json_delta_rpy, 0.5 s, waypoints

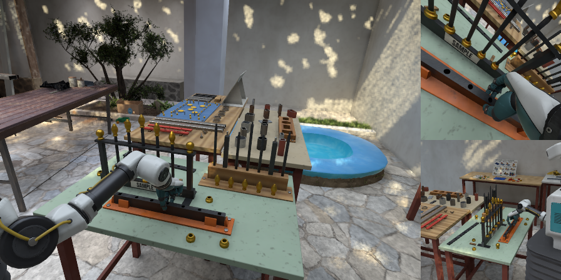R 540 -393 46, 1 -1 -100, 97 23 1, 21, tips 15 27 124, 24 63 125, 6 63 125, -10 43 56, -22 42 51. Base. Camera -29 -842 585, 83 42 -38, 46 -89 4

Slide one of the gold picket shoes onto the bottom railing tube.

{"arm": {"position": {"x": -0.8, "y": 0.1, "z": 27.8}, "rotation": {"roll": 0.0, "pitch": 0.1, "yaw": 0.0}, "grip": 0.42, "thumb": {"thumb_x": 0.0, "thumb_y": -8.4, "thumb_z": 0.1}, "index": {"index_x": 0.1, "index_y": 11.7, "index_z": 0.2}, "middle": {"middle_x": 1.0, "middle_y": 11.9, "middle_z": 0.2}, "ring": {"ring_x": 0.1, "ring_y": -2.1, "ring_z": 7.7}, "little": {"little_x": 1.2, "little_y": -3.5, "little_z": 6.2}}, "base": {"forward": -0.1, "left": 0.0, "turn_left": 0.0}}
